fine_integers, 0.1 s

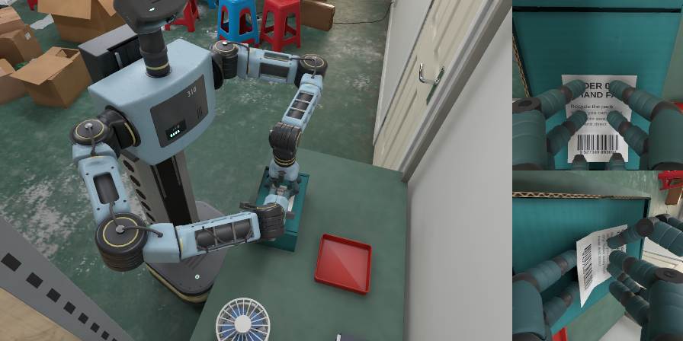R 440 24 128, -27 66 -70, -27 65 71, 27, tips 19 -24 131, 19 19 131, -19 20 131, -19 -24 131. L 414 87 114, 3 1 -100, 93 38 3, 21, tips 18 18 131, 19 -19 131, -19 -19 131, -19 18 131. Base. Camera 703 -455 911, -38 53 -76, 80 60 1
43981,2385,12781,5357,-27163,-11302,2716,1891,-2435,13101,1857,1901,13059,-1857,1991,13125,-1857,-2388,13083,41361,8722,11352,17390,25867,367,2125,1820,1805,13086,1857,-1940,13087,-1857,-1886,13113,-1857,1810,13097,0,0,0

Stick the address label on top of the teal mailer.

44919,318,13015,5331,-27214,-11241,1441,1891,-1732,12951,1857,1050,12859,-1857,977,12820,-1857,-1379,12882,41289,8897,10689,17421,25985,321,2313,1857,1980,13176,1857,-1904,13118,-1857,-1913,13112,-1857,1940,13115,19,-4,-1
